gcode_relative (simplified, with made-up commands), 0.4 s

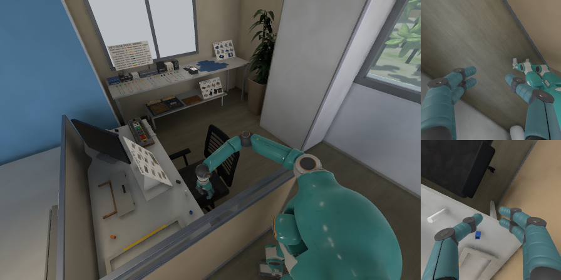R 512 -283 849, -2 -3 -100, -92 38 1, 29, tips 0 -23 145, 12 22 147, -12 22 146. L 371 485 1117, 1 0 -100, -16 -99 0, 51, tips 0 35 146, 12 -33 147, -12 -34 146. Base. Camera 411 303 1815, 7 -75 -66, -100 -8 -3

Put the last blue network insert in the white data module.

T1 G91 G1 X0.0 Y0.0 Z0.0 A0.0 B0.0 C0.0 S28.9
T2 G91 G1 X0.0 Y0.0 Z0.0 A0.0 B0.0 C0.0 S51.2
M100 (base) 36.8 22.3 0.2
